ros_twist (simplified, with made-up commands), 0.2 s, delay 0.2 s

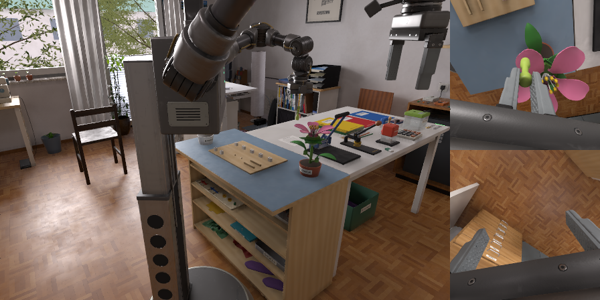R 532 -345 590, 0 0 -100, 0 100 0, 110. L 475 432 340, -1 0 -100, 98 18 -1, 16. Base. Camera 196 -957 681, -6 92 -38, 100 5 -2

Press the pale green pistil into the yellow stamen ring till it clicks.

right_twist: {linear: {x: 0.000, y: 0.000, z: 0.000}, angular: {x: 0.00, y: 0.00, z: 0.00}}
right_gripper: {position: 0.110}
left_twist: {linear: {x: 0.095, y: -0.042, z: -0.023}, angular: {x: 0.00, y: 0.00, z: 0.00}}
left_gripper: {position: 0.000}
cmd_vel: {linear: {x: 0.000, y: 0.000}, angular: {z: 0.00}}
